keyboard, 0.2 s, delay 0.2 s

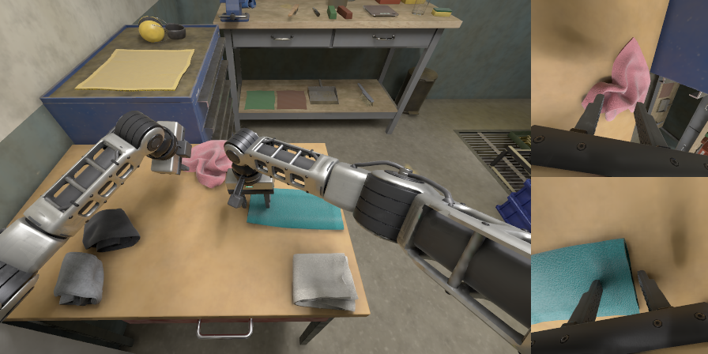R -26 530 370, 10 99 3, -99 9 6, 54. L -212 434 449, 4 83 56, 7 -56 82, 46. Base. Head 0 49. Camera 1347, 0 75 66, 100 0 0

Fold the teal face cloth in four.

R> d5 f1 l1 x20
